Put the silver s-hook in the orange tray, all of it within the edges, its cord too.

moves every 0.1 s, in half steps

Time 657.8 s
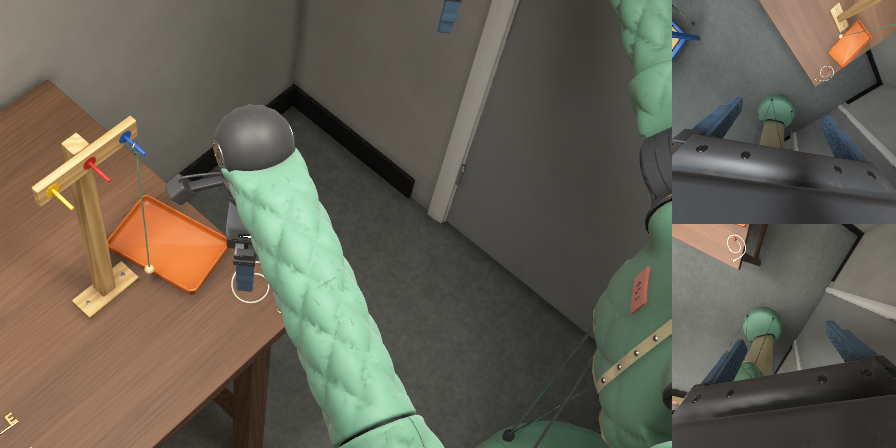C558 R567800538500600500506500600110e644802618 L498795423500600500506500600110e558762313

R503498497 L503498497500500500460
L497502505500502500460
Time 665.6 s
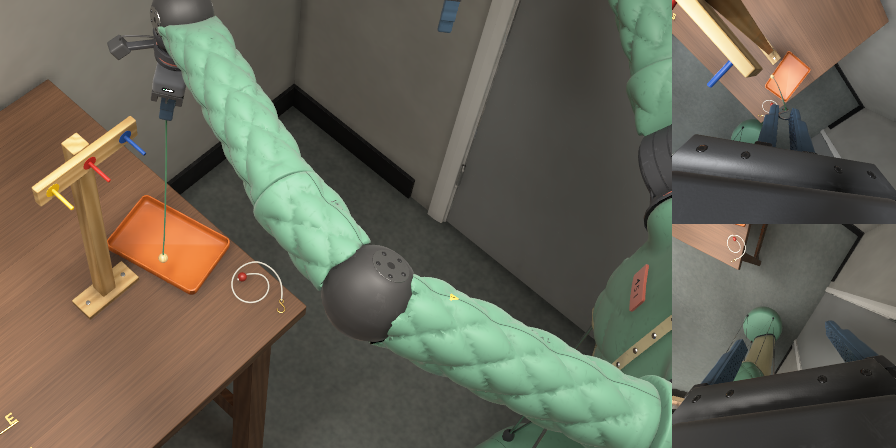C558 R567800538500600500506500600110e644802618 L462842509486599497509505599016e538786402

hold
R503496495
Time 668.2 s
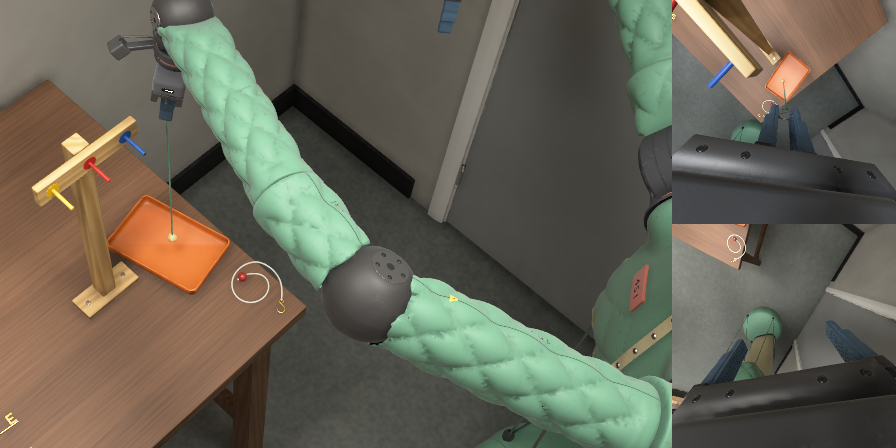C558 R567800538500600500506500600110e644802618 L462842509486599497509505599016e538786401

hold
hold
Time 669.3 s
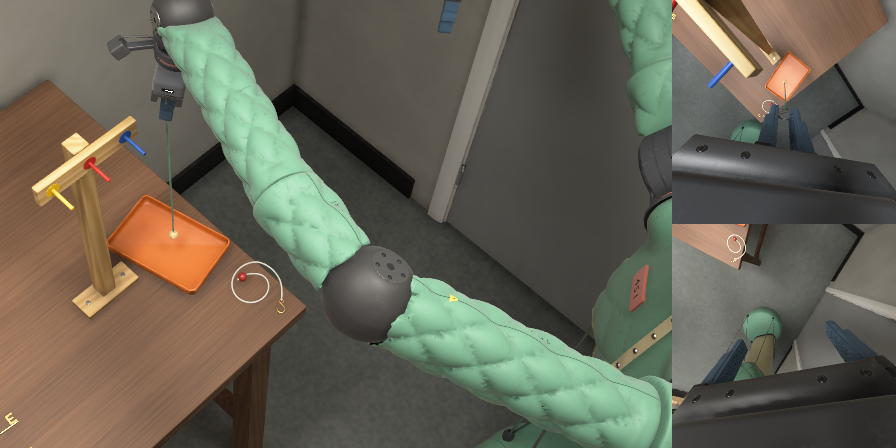C558 R567800538500600500506500600110e644802618 L462842509486599497509505599016e538786401

hold
hold
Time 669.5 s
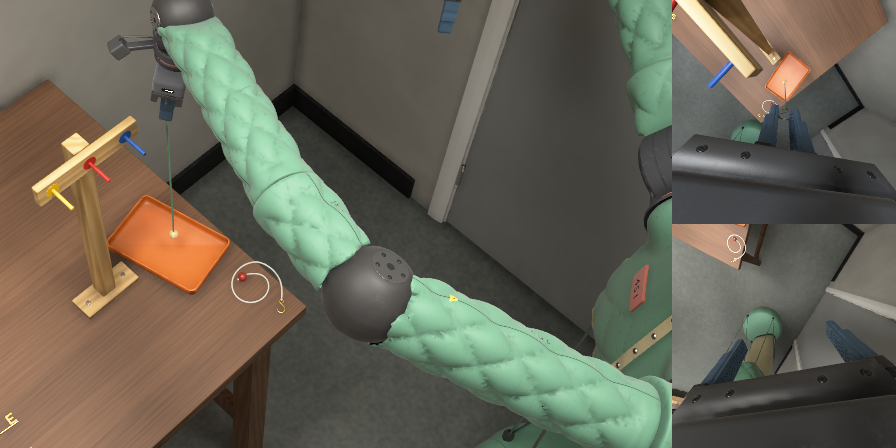C558 R567800538500600500506500600110e644802618 L462842509486599497509505599016e538786401

L503510497
L502526496
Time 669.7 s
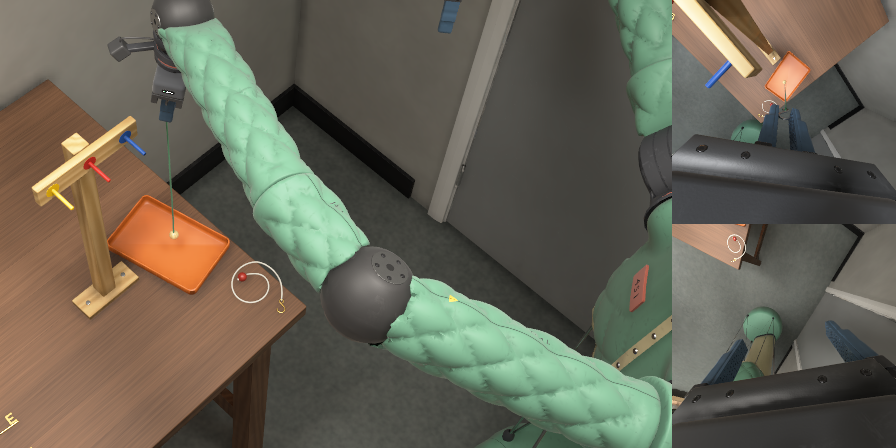C558 R567800538500600500506500600110e644802618 L462843509486599497509505599016e538787401

L502546496
L502562496
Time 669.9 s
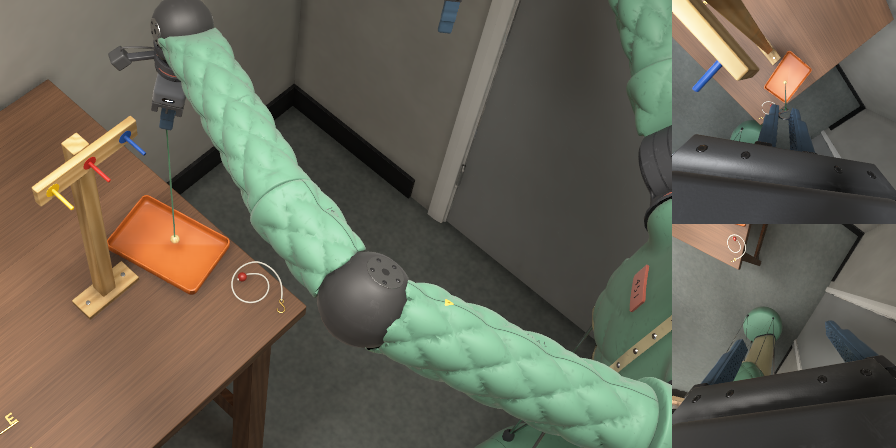C558 R567800538500600500506500600110e644802618 L462849509486599497509505599016e537789401

L503582497
L503598497
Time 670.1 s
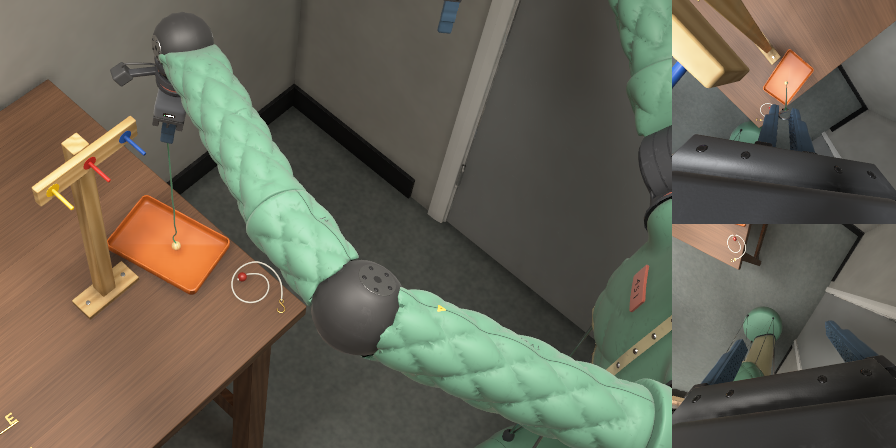C558 R567800538500600500506500600110e644802618 L462859509486599497509505599016e535793400

L503602497
L503606497e491568526
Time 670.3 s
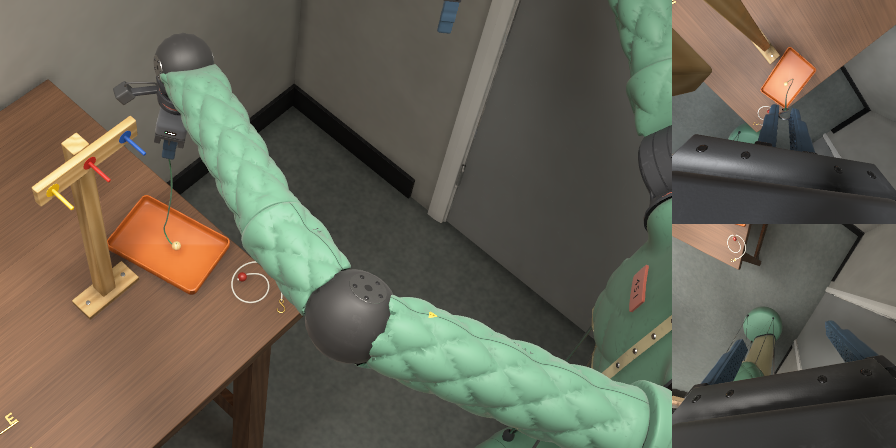C558 R567800538500600500506500600110e644802618 L462871509486599497509505599016e534799400

L502604496
L502604499
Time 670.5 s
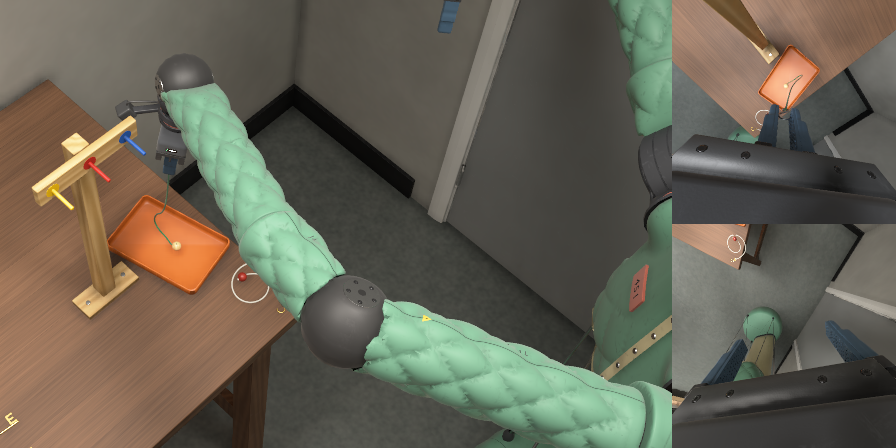C558 R567800538500600500506500600110e644802618 L462882509486599497509505599016e533804401

L496606501
L491604505
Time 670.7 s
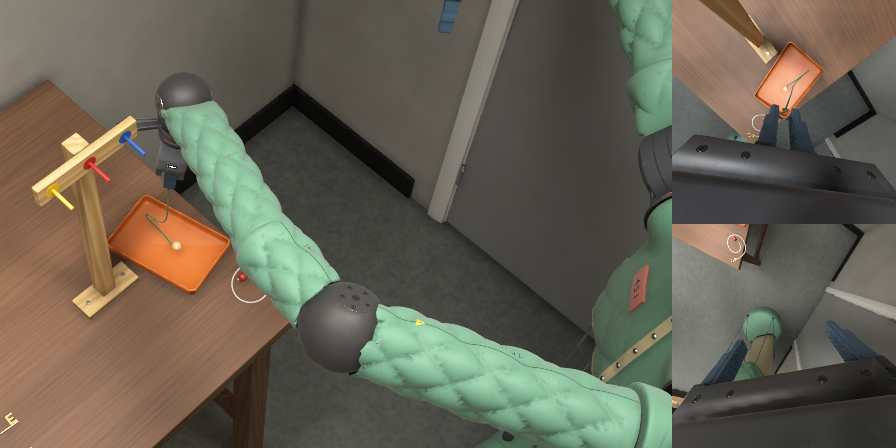C558 R567800538500600500506500600110e644802618 L461891509486599497509505599016e532811402

L487606506
L484604506
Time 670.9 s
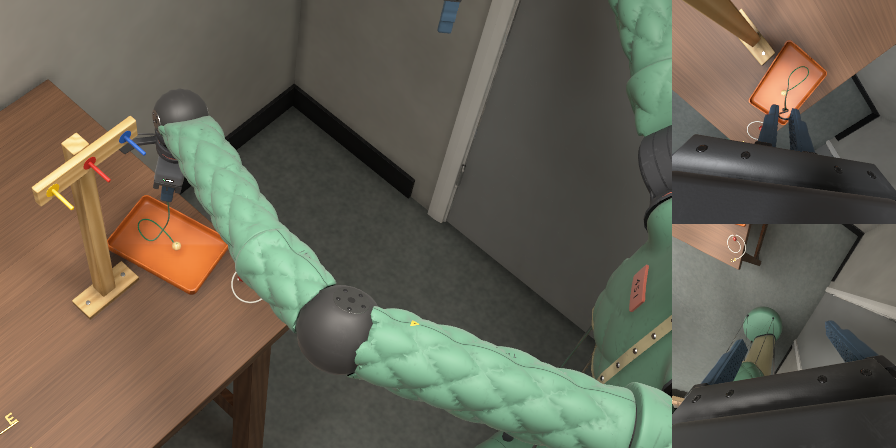C558 R567800538500600500506500600110e644802618 L460903510487599497509505599016e532819405

L484604506
L484604506
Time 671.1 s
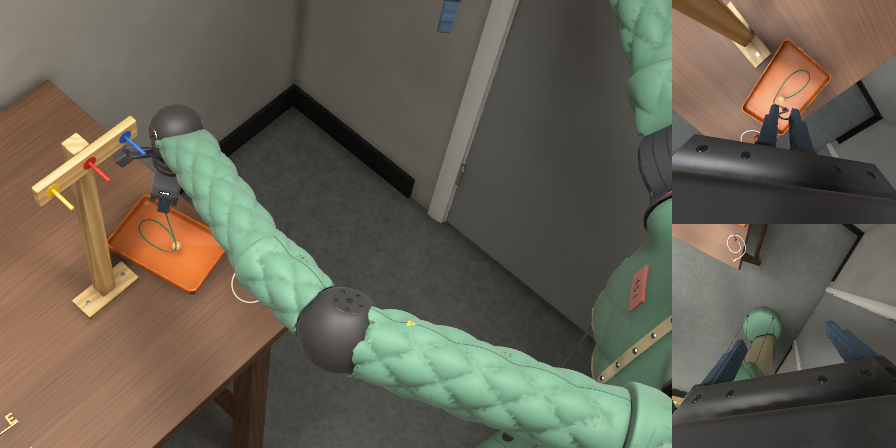C558 R567800538500600500506500600110e644802618 L457917511487599497509505599016e533827409

L485606505
L488600505
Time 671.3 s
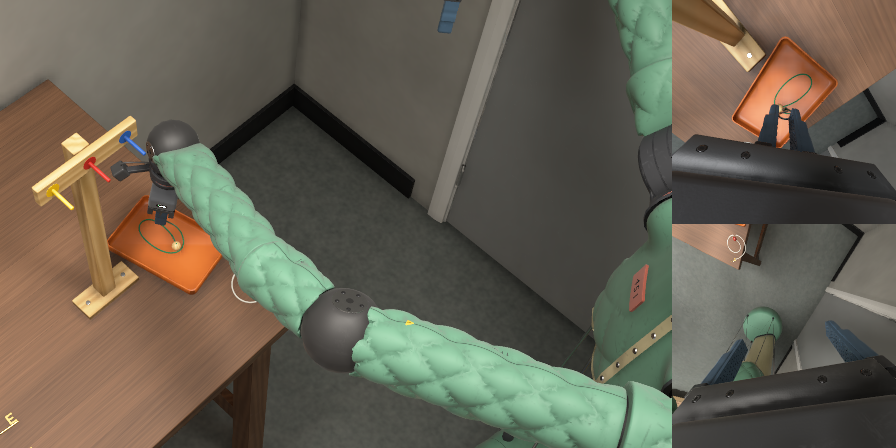C558 R567800538500600500506500600110e644802618 L456926512487599496509505599016e534835413

L493588504
L496574501
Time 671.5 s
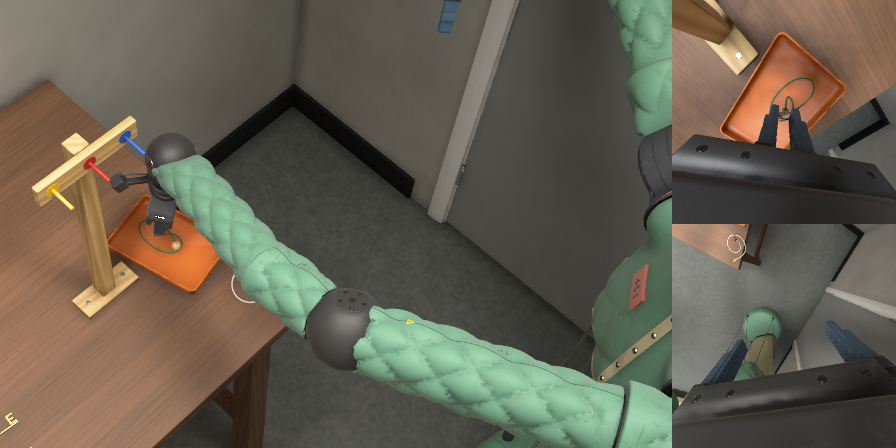C558 R567800538500600500506500600110e644802618 L454938513487599497509505599016e536843417

L499556498
L502540496
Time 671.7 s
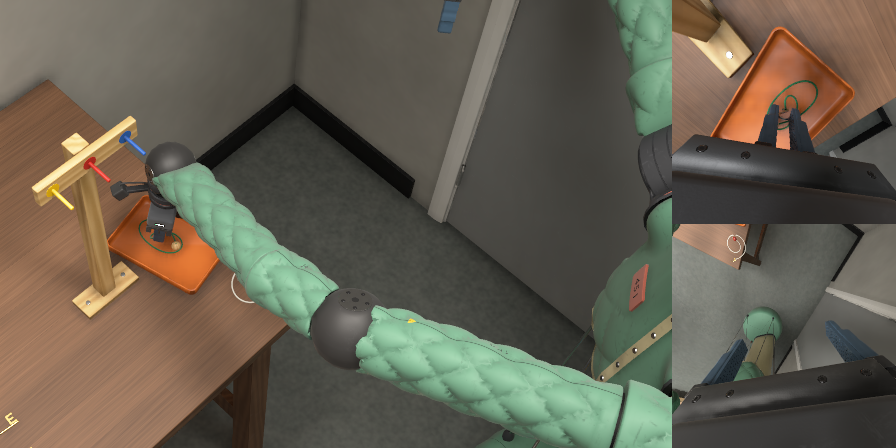C558 R567800538500600500506500600110e644802618 L454945513486599497509505599016e538849420

L503520495
L506512498
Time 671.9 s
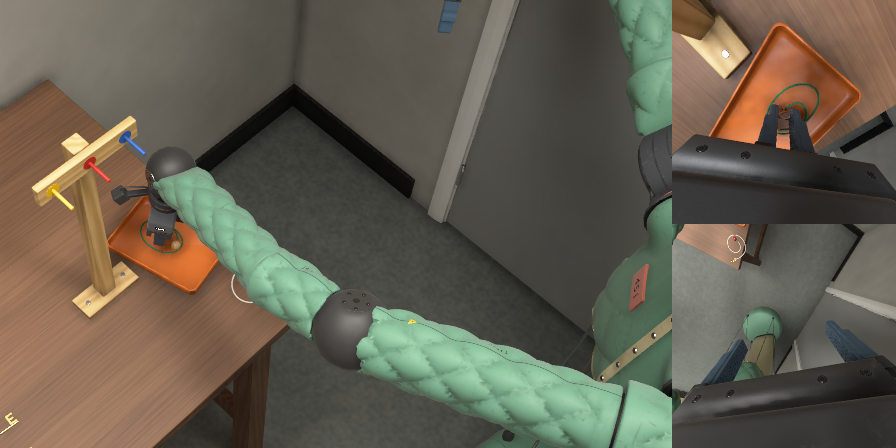C558 R567800538500600500506500600110e644802618 L454947513486599497509505599016e539851421

L503502497
hold
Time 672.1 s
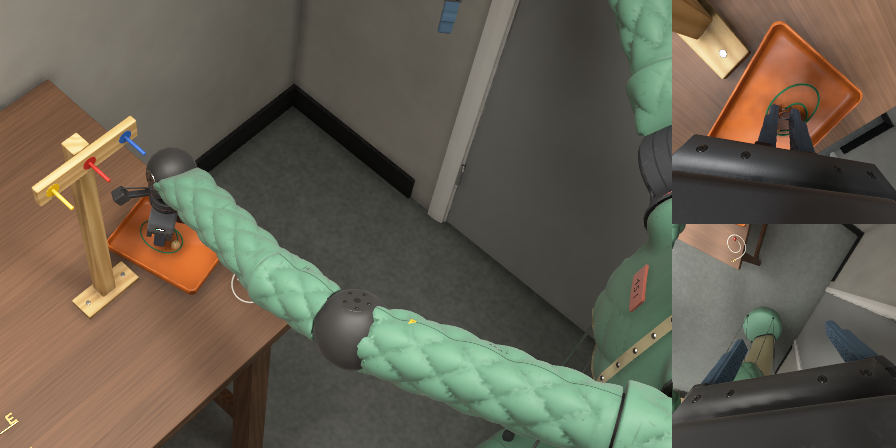C558 R567800538500600500506500600110e644802618 L454948513486599497509505599016e539852421

hold
hold
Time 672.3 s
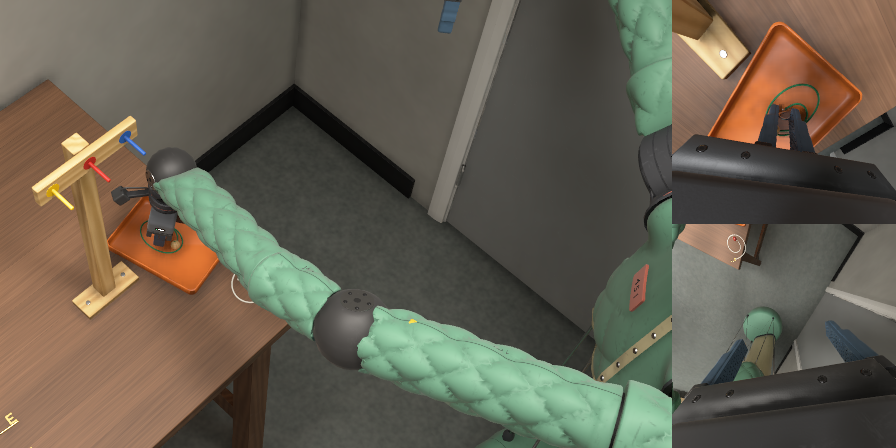C558 R567800538500600500506500600110e644802618 L454948513486599497509505599016e539852421

hold
hold
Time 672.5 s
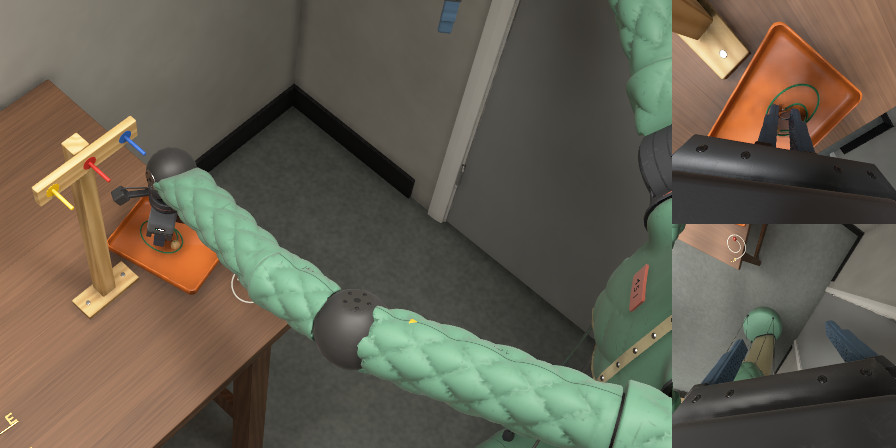C558 R567800538500600500506500600110e644802618 L454948513486599497509505599016e539852421

L503494497
hold
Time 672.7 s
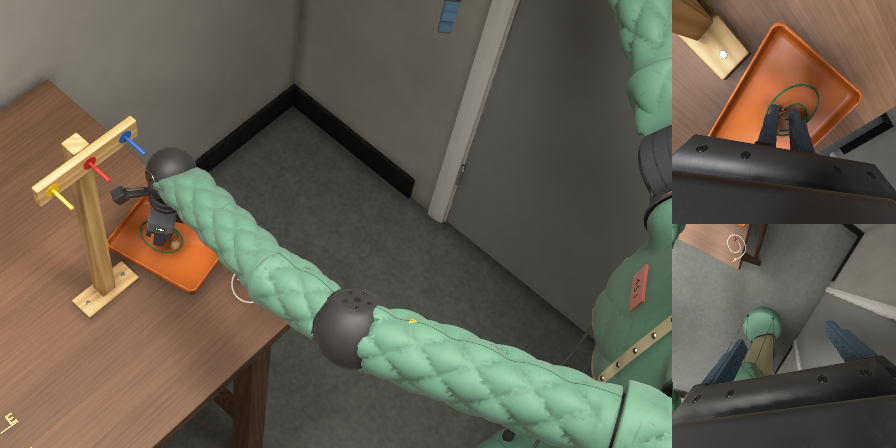C558 R567800538500600500506500600110e644802618 L454947513486599497509505599016e539852422

hold
hold
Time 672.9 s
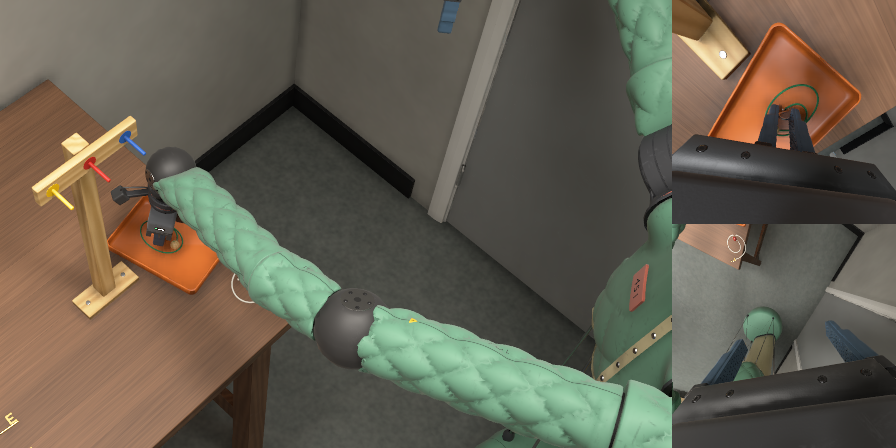C558 R567800538500600500506500600110e644802618 L454947513486599497509505599016e539852422

hold
hold
